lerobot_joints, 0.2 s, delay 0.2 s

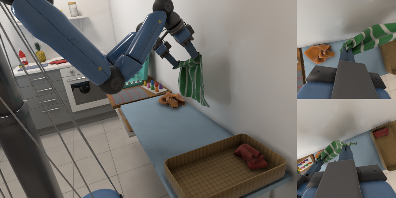R joints -12 27 111 -6 -104 21, 633 -127 367, 55 0 -83, -18 -98 -12, 3. L joints -17 19 105 2 -86 -3, 629 42 295, 58 -22 -78, -35 -94 0, 4. Torso joints 807. Base. Camera 198 -833 540, 27 88 -40, 94 -34 -11
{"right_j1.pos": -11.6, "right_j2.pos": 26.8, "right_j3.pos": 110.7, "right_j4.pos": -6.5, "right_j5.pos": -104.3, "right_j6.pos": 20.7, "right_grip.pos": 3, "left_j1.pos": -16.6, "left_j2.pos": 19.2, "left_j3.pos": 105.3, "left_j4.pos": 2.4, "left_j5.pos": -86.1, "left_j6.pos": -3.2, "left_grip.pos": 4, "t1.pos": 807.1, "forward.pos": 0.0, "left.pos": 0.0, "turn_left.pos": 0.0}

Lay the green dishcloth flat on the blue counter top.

{"right_j1.pos": -16.1, "right_j2.pos": 23.6, "right_j3.pos": 122.1, "right_j4.pos": -9.8, "right_j5.pos": -111.3, "right_j6.pos": 37.0, "right_grip.pos": 5, "left_j1.pos": -15.8, "left_j2.pos": 8.7, "left_j3.pos": 109.6, "left_j4.pos": 17.8, "left_j5.pos": -78.1, "left_j6.pos": -22.4, "left_grip.pos": 17, "t1.pos": 807.2, "forward.pos": -0.2, "left.pos": 0.1, "turn_left.pos": 0.0}
